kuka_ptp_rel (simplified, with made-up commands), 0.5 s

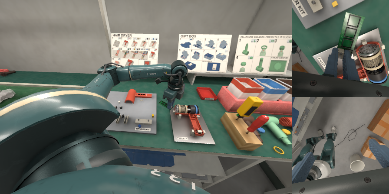R joints 5 119 30 122 -47 100 -138, 281 -307 374, 0 0 -100, 0 -100 0, 110. L joints 77 54 -73 106 -96 98 -35, 448 253 148, 0 1 -100, 100 8 0, 11. Torso joints 502. Base. Head 47 39. Camera 88 63 521, 53 57 -63, 73 -68 0

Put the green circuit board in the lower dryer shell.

R: PTP_REL {A1 0.02, A2 0.06, A3 0.06, A4 -0.07, A5 0.08, A6 0.05, A7 -0.01}
L: PTP_REL {A1 3.45, A2 -16.59, A3 -3.67, A4 -9.60, A5 -1.08, A6 -0.56, A7 -27.28}
L: GRIP(0.0)
